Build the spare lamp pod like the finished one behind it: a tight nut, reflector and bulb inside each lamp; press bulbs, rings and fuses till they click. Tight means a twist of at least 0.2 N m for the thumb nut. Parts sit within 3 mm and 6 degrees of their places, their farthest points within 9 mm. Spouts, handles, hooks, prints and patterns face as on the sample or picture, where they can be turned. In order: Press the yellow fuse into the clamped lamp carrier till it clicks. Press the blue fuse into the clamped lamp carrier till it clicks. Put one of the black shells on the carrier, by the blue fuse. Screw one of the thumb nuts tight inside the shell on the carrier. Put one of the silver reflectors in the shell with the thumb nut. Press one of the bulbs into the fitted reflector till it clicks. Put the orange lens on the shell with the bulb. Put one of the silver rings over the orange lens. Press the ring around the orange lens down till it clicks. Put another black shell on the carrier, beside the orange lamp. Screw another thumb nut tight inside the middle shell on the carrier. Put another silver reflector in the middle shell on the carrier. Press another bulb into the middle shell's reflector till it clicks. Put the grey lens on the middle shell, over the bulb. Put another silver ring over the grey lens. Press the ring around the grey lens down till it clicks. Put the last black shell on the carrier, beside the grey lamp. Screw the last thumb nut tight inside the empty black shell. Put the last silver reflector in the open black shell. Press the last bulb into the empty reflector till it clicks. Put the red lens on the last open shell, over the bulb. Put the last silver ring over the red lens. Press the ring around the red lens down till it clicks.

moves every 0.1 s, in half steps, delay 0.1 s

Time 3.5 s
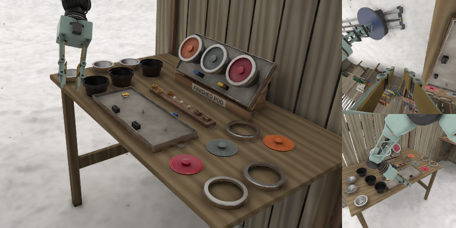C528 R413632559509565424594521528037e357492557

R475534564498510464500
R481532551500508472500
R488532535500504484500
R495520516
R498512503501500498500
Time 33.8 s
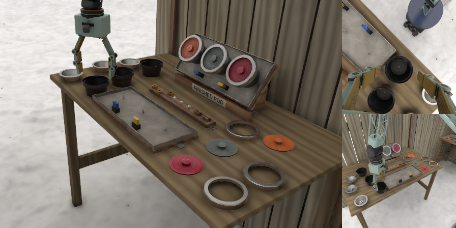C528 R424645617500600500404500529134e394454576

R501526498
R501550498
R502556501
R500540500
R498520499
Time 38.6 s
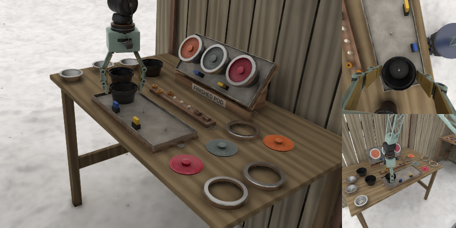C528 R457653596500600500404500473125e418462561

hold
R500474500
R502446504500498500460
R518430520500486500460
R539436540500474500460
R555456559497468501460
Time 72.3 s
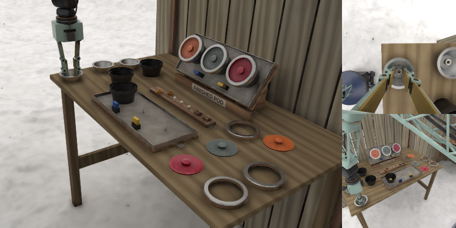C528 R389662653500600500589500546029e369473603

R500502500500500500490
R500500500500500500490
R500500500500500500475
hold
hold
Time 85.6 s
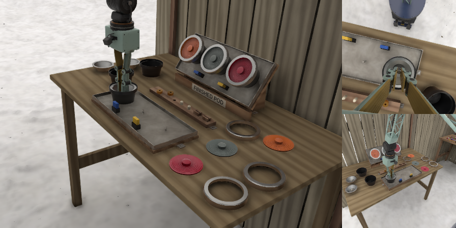C528 R456651595501600500434500575011e417461561

R500496500
R500494500
R500494500
hold
hold
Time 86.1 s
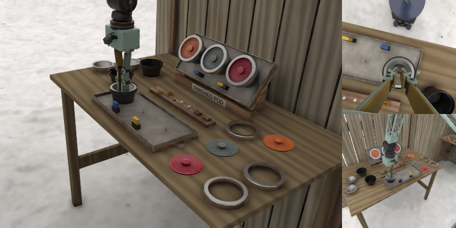C528 R456650595500600500434500575011e417460560

R500504500
R500506500500500500510
R500504500500500500509
hold
hold
hold
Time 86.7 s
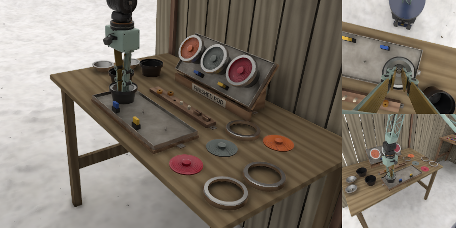C528 R456651595500600500434500575020e417461561

hold
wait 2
R502476501
R508452498500500500523
R535446481500502500500
R567462466501506498500
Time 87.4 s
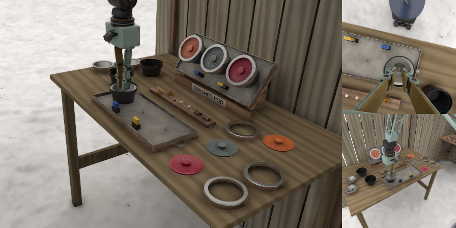C528 R458644595501600500434500575028e415455557

R589482458501508498500
R595492455502508497500
R595500455502508497500
R596504453501508494500
R596508453501508494500
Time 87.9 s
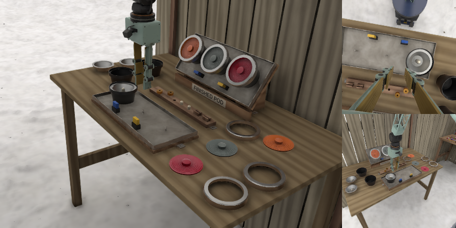C528 R482640583502600502440499580043e427458544

R595508455501510494500
R596506453501510494500
R595506455501508491500
R596506453501508491500
R595508455502508492500
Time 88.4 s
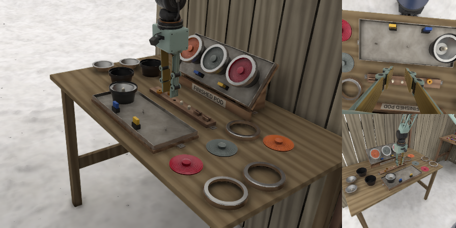C528 R509642571505600503447500585043e440466533

R595508455502508492500
R596506453500508493500
R597506456500508493500
R595508455502508492500
R595508455502510492500
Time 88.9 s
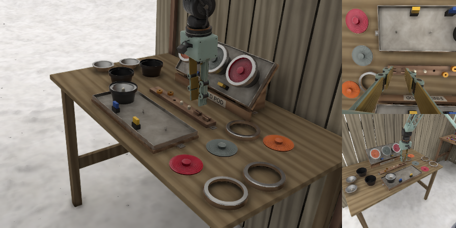C528 R535644558508600504453500588043e451478523

R596508453502510492500
R595508455501508491500
R595508455501508491500
R597506456502508492500
R597508456502508492500
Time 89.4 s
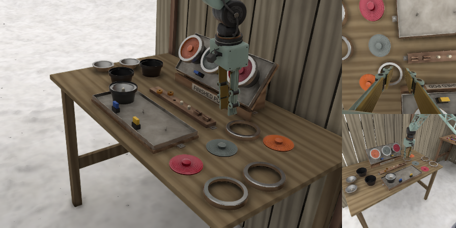C528 R561645546512599505461500592043e461493513

R598508454502508489500
R597510456502508489500
R595514455502510492500
R593516458502510492500
R586522463502508489500
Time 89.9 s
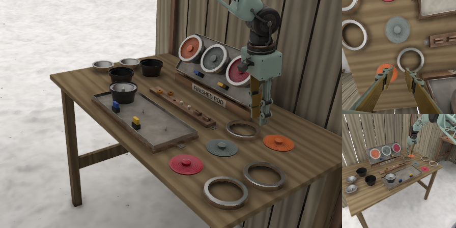C528 R587647533515599506468499595043e470518504

R573528469501506491500
R545532483
R522534495
R508518502
R503508502
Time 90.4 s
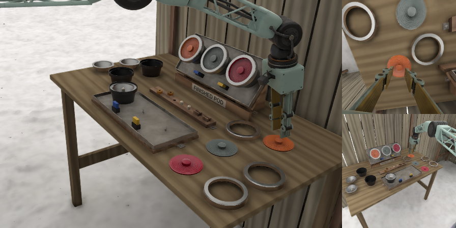C528 R600654527518598506472500596043e474538501

hold
hold
R500518500501500498500
R500534500
R500538500
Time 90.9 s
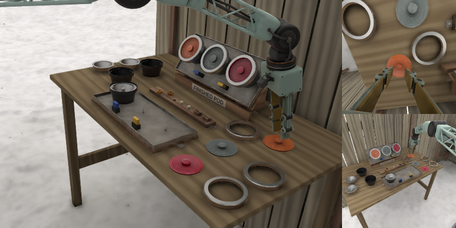C528 R600657527520598506472500596043e474538501

R502526501
R500510500
hold
R500500500
R500500500500500500460
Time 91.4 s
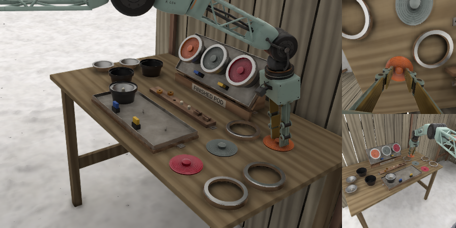C528 R600662527520598506472500596043e474541501

R500502500500500500460
R500500500500500500460
R500500500500500500463
hold
hold
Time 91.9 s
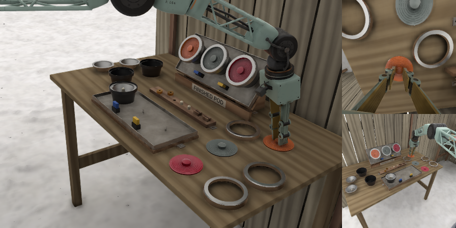C528 R600662527520598506472500596027e474541501

hold
hold
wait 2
R496474502
R492448505500502500500
R474432512500506500500
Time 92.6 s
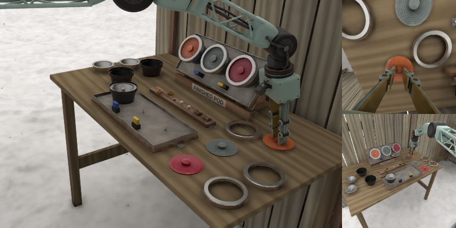C528 R600656528521598506472500596027e473533501

R454444521499508502500
R437452530498508503500
R421458538498510503500
R409472543500512504500
R402480546499512506500
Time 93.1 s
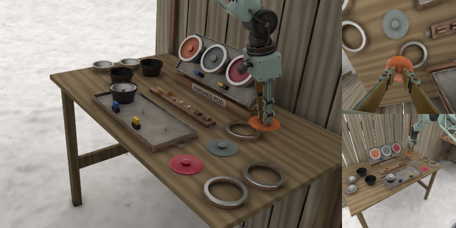C528 R581645537523597505482500598027e465500508

R402486546499510506500
R404490547499510506500
R404490547499512506500
R405492545499512506500
R405492548499512506500
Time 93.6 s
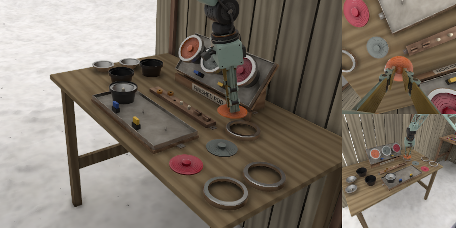C528 R554641549523597502492500600027e453479519

R406490546500510504500
R405492545500510504500
R405492545500512504500
R405492548499512506500
R405492548499512506500
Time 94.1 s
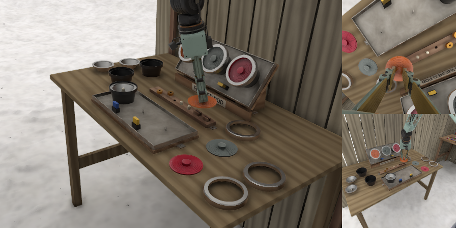C528 R528639562523597500503499600027e441465530

R405490545500512504500
R405492545500512504500
R404492547498512503500
R405492548498510503500
R405490548500510504500
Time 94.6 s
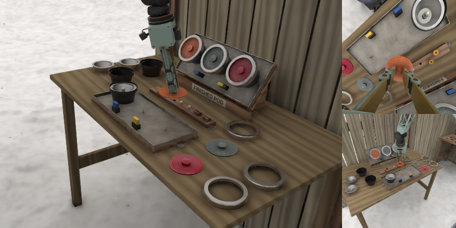C528 R501636574523597497514500599027e427455541

R405492545500512504500
R406494546500512504500
R405494548498512503500
R405494548498512503500
R405498548501512503500
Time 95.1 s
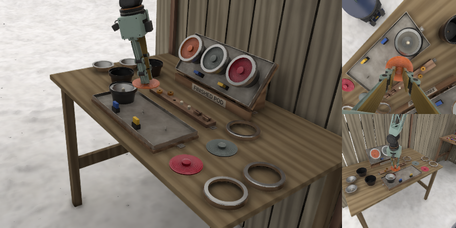C528 R474634587521598495525500597027e412449553

R411502542501510503500
R421510538501508503500
R442520530500506504500
R471530517
R491528506501502503500
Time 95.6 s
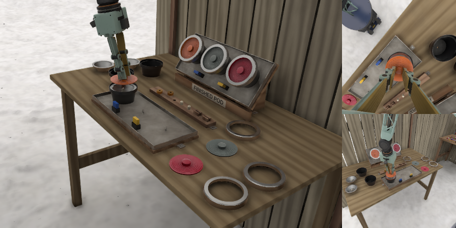C528 R456637595520598493532500595027e403449563

hold
hold
hold
hold
hold
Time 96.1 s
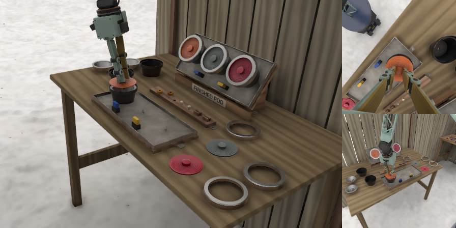C528 R456639596520598494532500595027e404450564

R502514501
R502528501
R500530500
R499518497
R500506500
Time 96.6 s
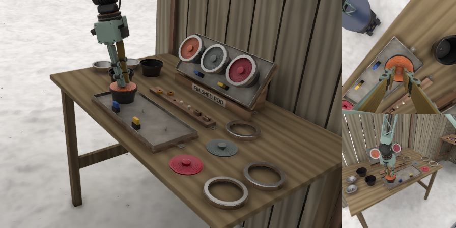C528 R456644596520598493532500595027e406454566

R500502500
hold
hold
R500500500500500500511
hold
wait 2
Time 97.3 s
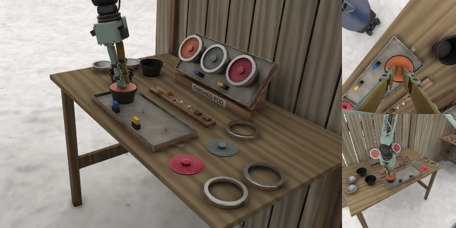C528 R456644596520598493532500595034e406454566

hold
hold
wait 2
R509478496500498500500
R522458490499496502540
R550462476500492504540
